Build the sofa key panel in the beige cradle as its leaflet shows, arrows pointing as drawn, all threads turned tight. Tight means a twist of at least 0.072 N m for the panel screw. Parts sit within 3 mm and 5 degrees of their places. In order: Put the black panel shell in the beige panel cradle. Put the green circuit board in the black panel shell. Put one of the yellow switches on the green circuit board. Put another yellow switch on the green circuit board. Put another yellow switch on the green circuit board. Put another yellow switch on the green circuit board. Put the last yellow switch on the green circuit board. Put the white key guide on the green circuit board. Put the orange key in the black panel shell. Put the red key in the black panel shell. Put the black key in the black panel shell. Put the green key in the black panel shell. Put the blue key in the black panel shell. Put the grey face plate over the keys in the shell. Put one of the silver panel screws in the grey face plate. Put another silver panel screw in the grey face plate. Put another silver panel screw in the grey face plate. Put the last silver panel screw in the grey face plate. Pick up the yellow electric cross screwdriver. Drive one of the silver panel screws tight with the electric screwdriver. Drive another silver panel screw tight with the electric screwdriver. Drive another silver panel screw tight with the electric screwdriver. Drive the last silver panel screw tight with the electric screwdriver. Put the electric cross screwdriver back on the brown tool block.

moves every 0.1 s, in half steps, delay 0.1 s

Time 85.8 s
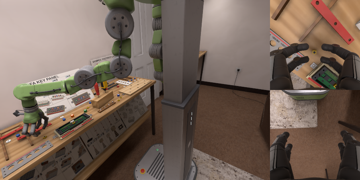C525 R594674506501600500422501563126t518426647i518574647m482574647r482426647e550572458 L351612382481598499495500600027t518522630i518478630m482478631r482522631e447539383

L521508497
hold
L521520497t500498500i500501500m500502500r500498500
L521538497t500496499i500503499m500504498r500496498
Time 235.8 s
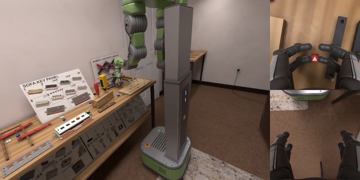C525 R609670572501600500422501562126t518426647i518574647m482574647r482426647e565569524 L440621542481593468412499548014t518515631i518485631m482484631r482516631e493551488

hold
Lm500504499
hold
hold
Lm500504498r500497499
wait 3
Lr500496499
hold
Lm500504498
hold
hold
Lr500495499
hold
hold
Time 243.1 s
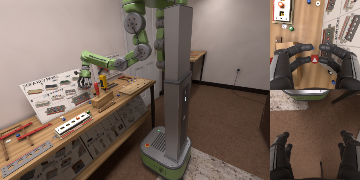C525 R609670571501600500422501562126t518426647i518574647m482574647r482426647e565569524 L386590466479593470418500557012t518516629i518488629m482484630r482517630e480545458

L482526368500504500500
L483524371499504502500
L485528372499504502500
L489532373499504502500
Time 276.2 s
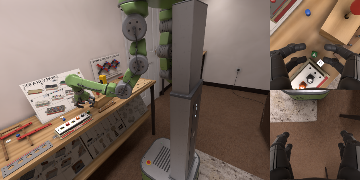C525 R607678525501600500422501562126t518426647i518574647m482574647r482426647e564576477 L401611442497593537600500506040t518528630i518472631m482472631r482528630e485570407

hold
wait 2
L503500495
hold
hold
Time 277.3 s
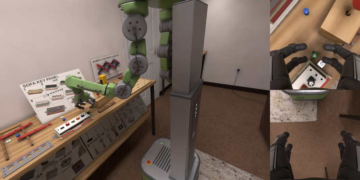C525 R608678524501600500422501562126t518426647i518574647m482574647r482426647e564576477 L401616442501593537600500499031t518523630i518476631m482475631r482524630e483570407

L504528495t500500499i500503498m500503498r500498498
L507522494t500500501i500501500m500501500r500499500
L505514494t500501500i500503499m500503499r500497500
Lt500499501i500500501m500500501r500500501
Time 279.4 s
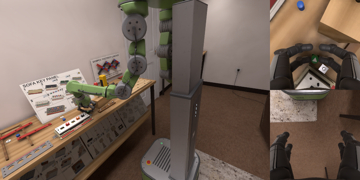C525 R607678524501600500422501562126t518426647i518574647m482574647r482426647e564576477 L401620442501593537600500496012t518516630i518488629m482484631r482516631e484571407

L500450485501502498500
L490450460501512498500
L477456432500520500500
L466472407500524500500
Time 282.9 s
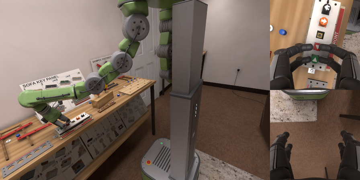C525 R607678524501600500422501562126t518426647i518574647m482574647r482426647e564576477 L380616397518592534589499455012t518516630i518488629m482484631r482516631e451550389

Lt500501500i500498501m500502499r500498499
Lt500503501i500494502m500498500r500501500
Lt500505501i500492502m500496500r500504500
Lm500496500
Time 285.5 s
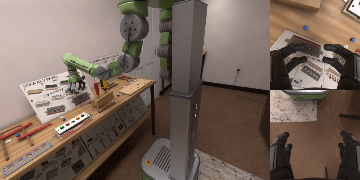C525 R608678525501600500422501562126t518426647i518574647m482574647r482426647e564576477 L380592468494600502465500406038t518527631i518473631m482473631r482527631e459546428

L577500585499572497500
L591504575494572493500
L598502568488572492500
L607500563480572491500
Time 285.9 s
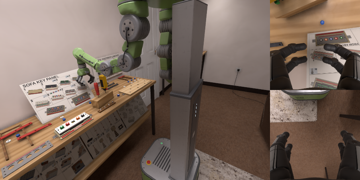C525 R607678525501600500422501562126t518426647i518574647m482574647r482426647e564576477 L393587493496600506418500443038t518527631i518473631m482473631r482527631e464541440

L611494561475572493500
Re502502490 L612486559472572498500e497412600
L612478554470572504500
L616486536470570508500
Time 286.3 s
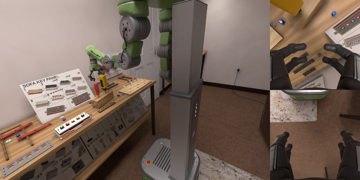C525 R607678525501600500422501562126t518426647i518574647m482574647r482426647e563577477 L410587508501599488401499486038t518527631i518473631m482473631r482527631e468533452

L616496512474570514500
L609516476476570518500
L600534443476570518500
L584550420480566515500
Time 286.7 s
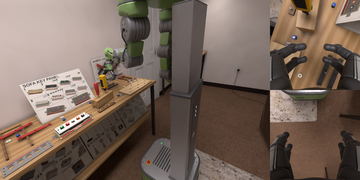C525 R608678525501600499422501562126t518426647i518574647m482574647r482426647e563577477 L432594513485592464408500538038t518527631i518473631m482473631r482527631e483531459

L572558412484558510500
L560560413488550507500
L551560420489542504500
L540550433490528502500
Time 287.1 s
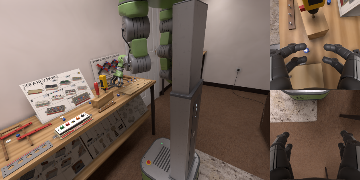C525 R608678524500600500422501562126t518426647i518574647m482574647r482426647e563577477 L446606499459585466436499577038t518527631i518473631m482473631r482527631e501544438

L533542445493516501500
L523536456494508499500
hold
hold
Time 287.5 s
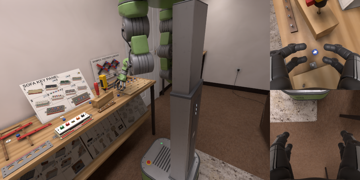C525 R608678525500600500422501562126t518426647i518574647m482574647r482426647e563577477 L450610494454584471446499584038t518527631i518473631m482473631r482527631e503547432

hold
L498532471t500496500i500503500m500503500r500497500
L487548465t500498499i500502499m500502499r500498499
L487552467496498498500t500497499i500504498m500504498r500496498
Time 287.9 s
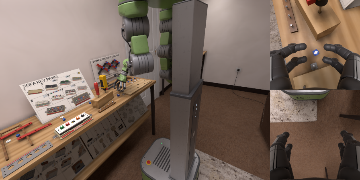C525 R608678525500600500422501562126t518426647i518574647m482574647r482426647e563577477 L449612493454584470445500584037t518526631i518473631m482473631r482527631e503548432

L493548472t500498500i500504500m500504500r500496500
L501542478t500499500i500503499m500503499r500497499
L506534478i500503500m500503500r500497500
L509524480t500501501i500500501m500500501r500500501
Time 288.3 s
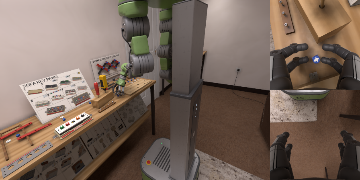C525 R608678525501600500422501562126t518426647i518574647m482574647r482426647e563577477 L446620491455584469445501583029t518523630i518478630m482478630r482522630e502551432

L509518480t500499500i500503500m500503500r500497500
Li500500501m500500501r500500501
Lt500499500
Lt500497500i500502500m500502500r500498500
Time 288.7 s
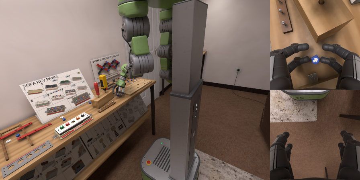C525 R608678525500600500422501562126t518426647i518574647m482574647r482426647e563577477 L446621492455584470445500583027t518522630i518479630m482479630r482521630e502551432

Lt500495500i500505500m500505500r500495500
Lt500495500
Lt500496500i500504500m500504500r500496500
Lt500497500
Lt500501500i500501499m500502499r500498499
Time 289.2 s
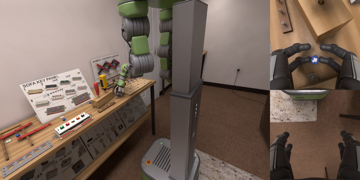C525 R608678525500600500422501562126t518426647i518574647m482574647r482426647e563577477 L446621492455584470445500583016t518517630i518484630m482483631r482517631e502551432

Lt500501499i500503498m500504498r500496498
Lt500500499i500504499m500505498r500495498
hold
hold
Lt500499500
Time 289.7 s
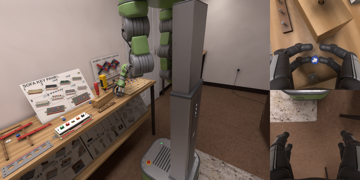C525 R608678525500600500422501562126t518426647i518574647m482574647r482426647e563577477 L446621492455584470445500583012t518516629i518488629m482484630r482516630e502551432

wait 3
Lt500499501i500497501m500501500r500499500
L507516475m500502500
Lr500498500
hold
Li500499501m500503500r500497500
hold
hold
Lm500504499r500496499
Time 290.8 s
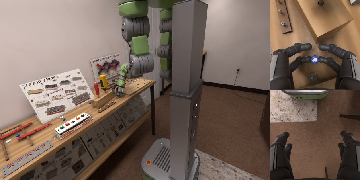C525 R608678525500600500422501562126t518426647i518574647m482574647r482426647e563577477 L445621492455584470445500583014t518515630i518485631m482484632r482516631e502551432

hold
Lm500504498
hold
Lr500496498
Lm500504498
Lr500495498
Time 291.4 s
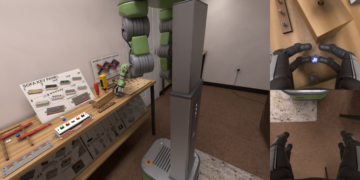C525 R608678525500600500422501562126t518426647i518574647m482574647r482426647e563577477 L445621492455584470445500583014t518515630i518485631m482484631r482516631e502551432

Lm500505498
Lr500495498
hold
hold
Lm500505497
Lr500494497
Lm500506497
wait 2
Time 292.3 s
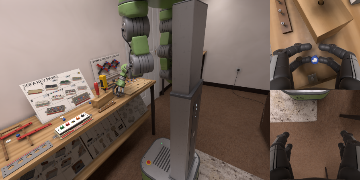C525 R608678525500600500422501562126t518426647i518574647m482574647r482426647e563577477 L445621492455584470445500583014t518515630i518485631m482484631r482516631e502552432

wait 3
Lm500507497r500494497
Lt500499500i500501500m500505498r500495498
Li500503499m500504499r500496499
Lt500498499i500504498m500505498r500495498
hold
Lm500505498
hold
hold
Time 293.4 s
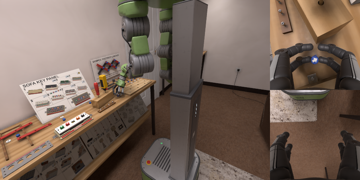C525 R608678525500600500422501562126t518426647i518574647m482574647r482426647e563577477 L445621492455584470445500583008t518513630i518488629m482484631r482516631e502551432

L509504476r500496498
L509488476
L514470475
L523462475494502499500
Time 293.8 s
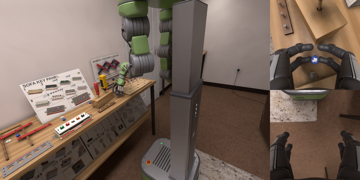C525 R608678525501600500422501562126t518426647i518574647m482574647r482426647e563577477 L445615492455584470445500583008t518513629i518489629m482484631r482516631e502549431

L548456483494506499500
L574458488494510499500
L588468497496510500500
L590478502496508500500
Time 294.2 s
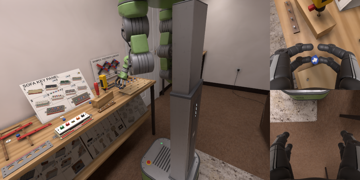C525 R608678525501600500422501562126t518426647i518574647m482574647r482426647e563577477 L457602496453584474450499586008t518513629i518489629m482484631r482516631e506544430

L581484507496508500500
L567488507496506498500
L555494506498504499500
L540494503
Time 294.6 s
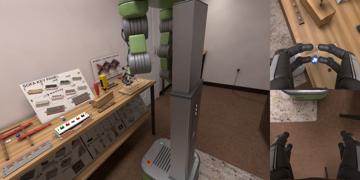C525 R608678525500600500422501562126t518426647i518574647m482574647r482426647e563577477 L469598499452584474453500589008t518513629i518489629m482484631r482516631e509542431

L524496500500502500500
hold
hold
hold
hold
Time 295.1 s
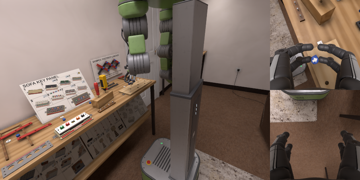C525 R608678525500600500422501562126t518426647i518574647m482574647r482426647e563577477 L473598500451584475454500589008t518513629i518489629m482484631r482516631e510541432

B500501500
B497506500
B493517499
B488530499
B484541499
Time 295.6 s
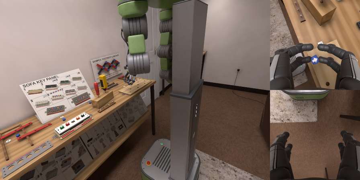C525 R607678522500600499422501562126t518426647i518574647m482574647r482426647e563577473 L473598498451584475455501589008t518513629i518489629m482484631r482516631e509541429

L501502478 B479550498
B477556498
L506514478 B476559498
L504514491 B474559498
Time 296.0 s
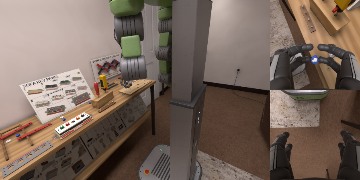C525 R600677497500600500422500563126t518426647i518574647m482574647r482426647e553577447 L465597472451584476455500589008t518513629i518489629m482484631r482516631e500541403

L498508510 B470556497
L489510515 B469550497
L483514518 B473542497
R486512516 L479516526 B483533499
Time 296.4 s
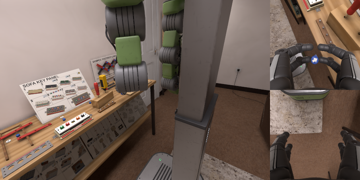C525 R596677470499600501423499563126t518426647i518574647m482574647r482426647e550577422 L462596445450583476455499590008t518513629i518489629m482484631r482516631e493543384

R484508515499500497500 L478514527 B494521499
R490506511 B501510500
hold
hold
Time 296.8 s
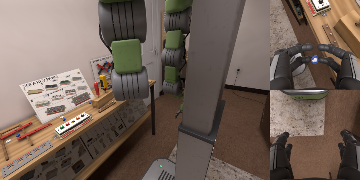C525 R591677464501600500422501563126t518426647i518574647m482574647r482426647e548577416 L456598441452584475456501590008t518513629i518489629m482484631r482516631e491543380

hold
hold
hold
hold
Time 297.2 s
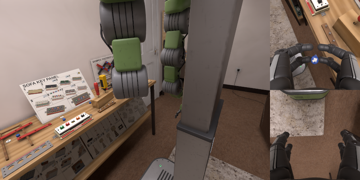C525 R592678464500600500423500563126t518426647i518574647m482574647r482426647e548577416 L458597441451584476456500590008t518513629i518489629m482484631r482516631e491543380

hold
hold
hold
hold
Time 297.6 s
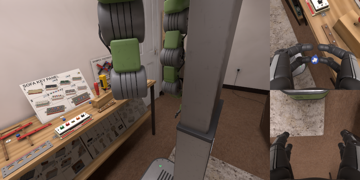C525 R592677464501600500423500563126t518426647i518574647m482574647r482426647e548577416 L457598441451584476456500590008t518513629i518489629m482484631r482516631e491543380

hold
hold
hold
hold
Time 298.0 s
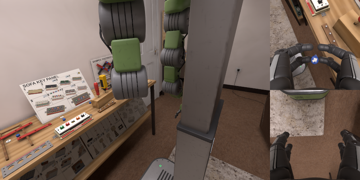C525 R592678464500600500423500563126t518426647i518574647m482574647r482426647e548577416 L457597441451584476456500590008t518513629i518489629m482484631r482516631e491543380

hold
L475500486500502500500
L445500472500504500500
L418504457500506500500
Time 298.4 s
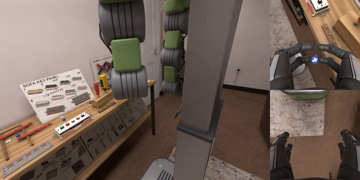C525 R592678464500600500423500563126t518426647i518574647m482574647r482426647e548577416 L453597440451584476457500590008t518513629i518489629m482484631r482516631e489543377

L402506450502508501500
L391512445502508501500
L385514444499508502500
L384520441499508502500
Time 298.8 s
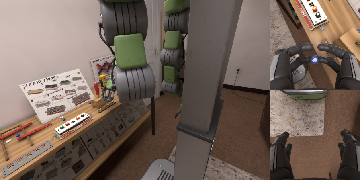C525 R592677464500600500423500563126t518426647i518574647m482574647r482426647e548577416 L432599429450584479461500592008t518513629i518489629m482484631r482516631e485546368

L386522442501508503500
L388524441501506503500
L391524440
L400522445
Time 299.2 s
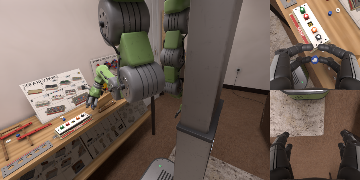C525 R592678464500600500423500563126t518426647i518574647m482574647r482426647e548577416 L408603417449584481466500594008t518513629i518489629m482484631r482516631e480550364

L413520450
L426518459e476496500
L439516465e478494501
L453512474e482494500
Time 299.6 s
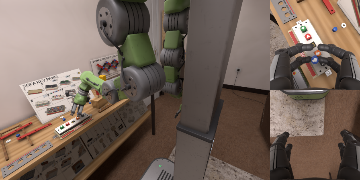C525 R592677464500600500423500563126t518426647i518574647m482574647r482426647e548577416 L390607407449584481466500594008t518513629i518489629m482484631r482516631e474550364

L467510480
L483504490
hold
L501502498
